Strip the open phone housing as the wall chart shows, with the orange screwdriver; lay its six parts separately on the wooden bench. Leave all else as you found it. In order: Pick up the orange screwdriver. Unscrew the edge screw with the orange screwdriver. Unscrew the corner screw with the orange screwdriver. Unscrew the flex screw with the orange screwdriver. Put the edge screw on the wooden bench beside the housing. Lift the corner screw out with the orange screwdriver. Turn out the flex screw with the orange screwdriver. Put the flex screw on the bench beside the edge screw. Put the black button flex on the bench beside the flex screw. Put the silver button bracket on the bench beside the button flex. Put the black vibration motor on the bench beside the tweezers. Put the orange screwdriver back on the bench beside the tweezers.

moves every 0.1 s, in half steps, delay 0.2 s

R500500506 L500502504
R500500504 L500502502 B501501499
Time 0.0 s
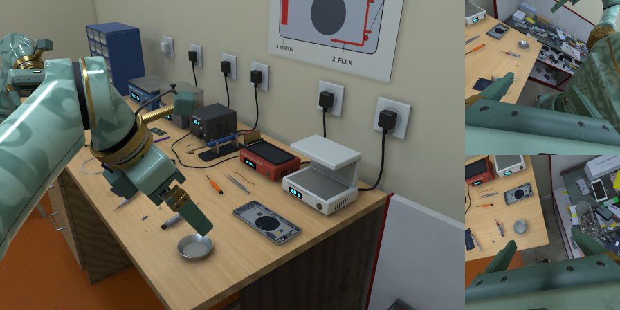C527 R479580364538586533558505419110e441549279 L396577451553553433430482431110e324607496

B504502495
B509502488
B513501482
B516500477
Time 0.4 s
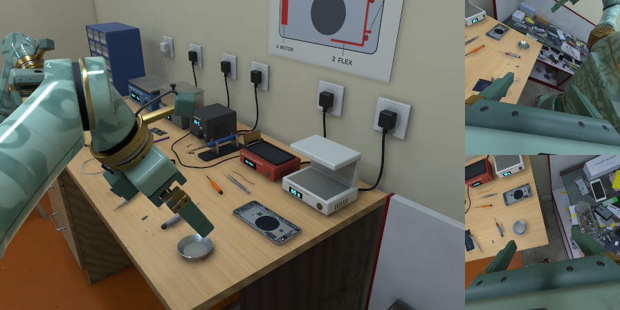C527 R480579363538586533558506418110e441549279 L398577451552553433429483432110e326607496

B520500472
B522500467
B524500464
B526499462
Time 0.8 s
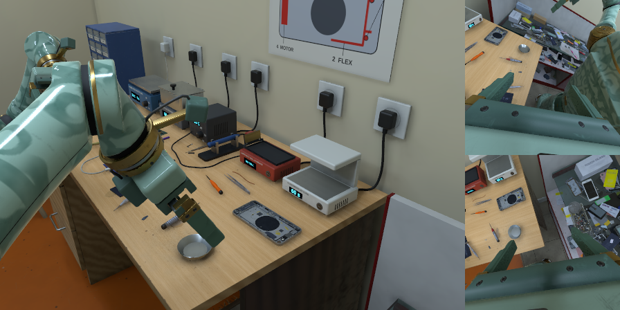C527 R485579358541586530552506414110e440549277 L410577452547553429424482437110e339607502

B527499462
B526499462
B525500463
B524500464
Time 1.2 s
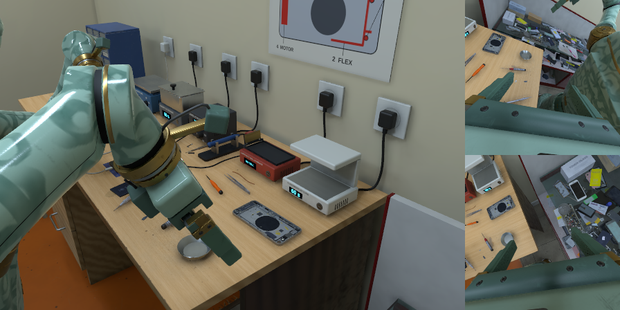C527 R492580351544586525542505409110e438549274 L427578452539552424418482446110e362607508

R500500498 B523498466
B520498471
B516498476
B512498482
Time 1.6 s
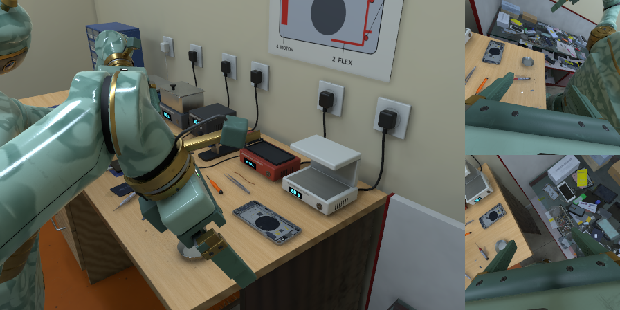C527 R497580342546586521532506406110e435550271 L443578450531553421413482454110e385607513

B508499488
hold
hold
hold
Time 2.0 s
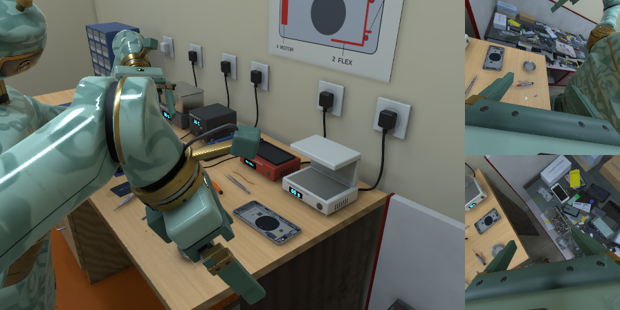C527 R499580338547586519528506404110e433550270 L450578448527553419411482458110e397607514

hold
hold
hold
hold
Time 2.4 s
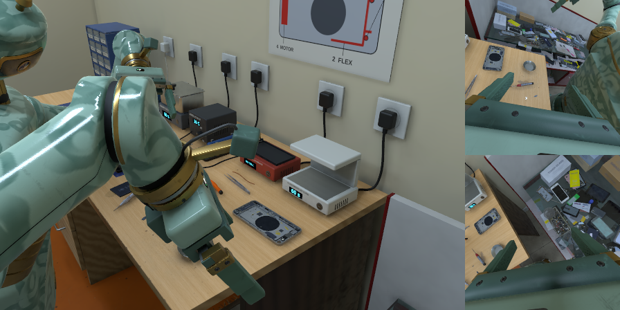C527 R499580338547586519528505404110e433550270 L450578448527553419411482458110e398607514

R500500500
R500500504504504502500
R502502508510508505500e508508498
R505504510516514507500e514514497
R507506514521518509500e518518497
R509506519527522512500e522520497
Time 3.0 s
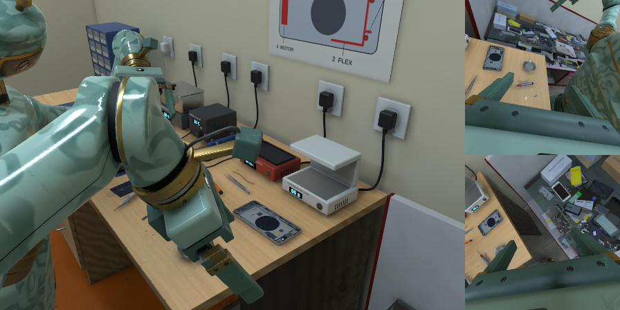C527 R499580339545587521524511404110e434550270 L450578448527553419411482458110e398607514

R509508523531526518500e526524498
R512510529535530522500e532528500
R512510533538534526500e536530502
R512508539540538530500e542532503
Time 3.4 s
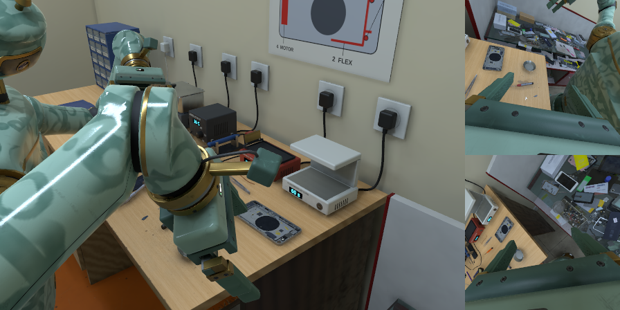C527 R501582343540586531505532405110e439555269 L450578448527553419411482458110e397607514

R513508545542542535500e547534507
R513510551543544541500e551534511
R513510555541544548500e555534515
R512508561541546554500e559534520
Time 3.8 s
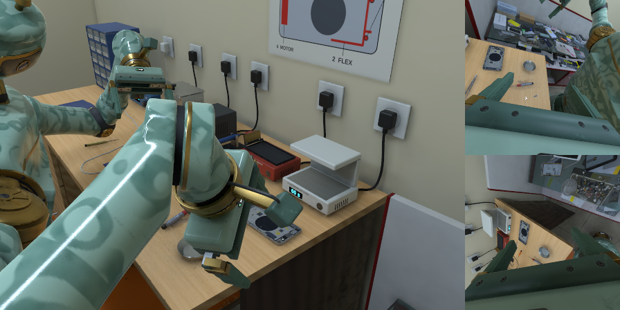C527 R504584352532583546470555422110e447561270 L450578448527553420411482458110e398607514

R510508565538548560500e562532524
R510508571534550564500e562528530
R507506578530550568500
R503506582527550574500
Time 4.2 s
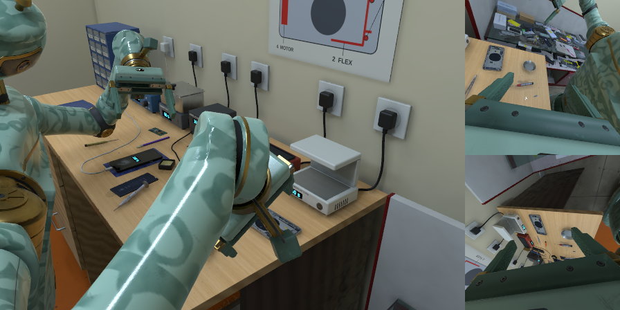C527 R506585365517577561426551456110e459568274 L450578448527553420411482458110e398607514

R501504584521548577500e565520546 Le500498500
R498504588515548581500e565510554
R492502591509548582500e560504554
R488506591501548582500e558502561
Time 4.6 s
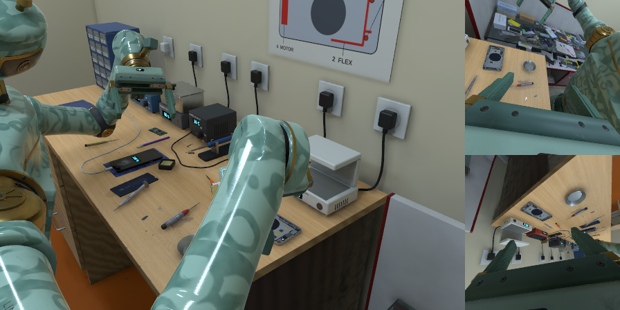C527 R507587383500570571400506493110e474574283 L450578448527553420411482458110e398607514

R486506589495546580500e554496563
R482506591489546581500e552490569
R480508589483548579500e549486573
R477508586477548576500e543480573
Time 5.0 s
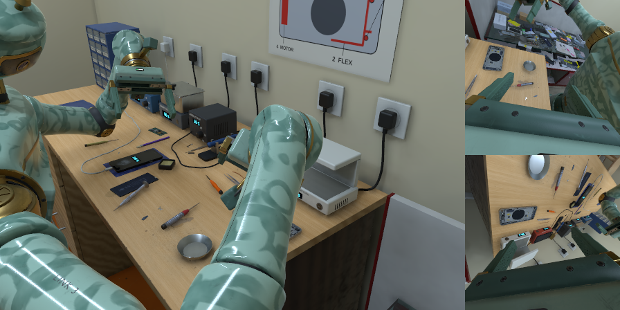C527 R505588402483565574418449526110e486574295 L450578448527553420411482458110e397607514

R473510584472548572500e537476574
R473512580470546566500e531472574
R473514576468548562500
R474516570465548556500
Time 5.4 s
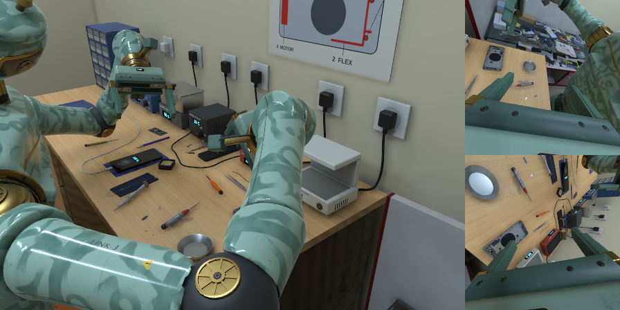C527 R500590420471566570468425558110e496570311 L450578448527553420411482458110e398607514

R476516564465548550500
R478516558465550546500
R479518553465550542500
R483518547466548536500
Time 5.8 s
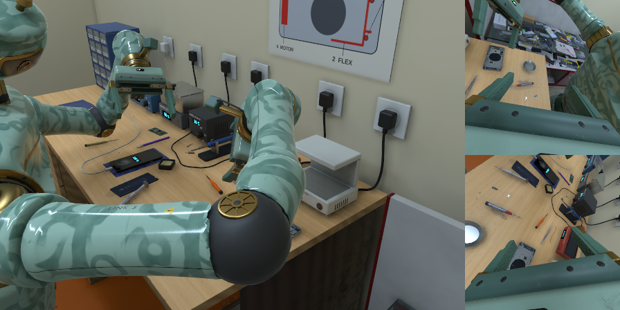C527 R494594435467570563521440578110e500564327 L450578448527553420411482458110e398607514

R485518543470546530500
R488516537472544526500
R492514533473542522500
R494514528477538519500
